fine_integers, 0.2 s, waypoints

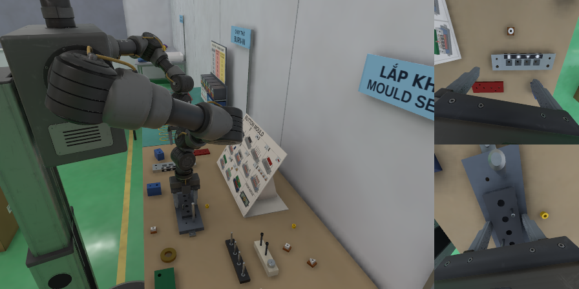R 332 26 34, 0 0 -100, 98 -20 0, 64. L 439 333 142, 1 0 -100, -90 43 -1, 110. Base. Camera 80 -771 728, 39 80 -46, 90 -44 0
33244,2619,3384,-24330,-19820,-23,6394,43939,33269,14173,-16714,26556,-76,11000,0,0,0

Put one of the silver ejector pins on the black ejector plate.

33264,2524,4822,-24345,-19828,-37,6894,43934,33254,14190,-16714,26557,-73,11000,0,-1,-1
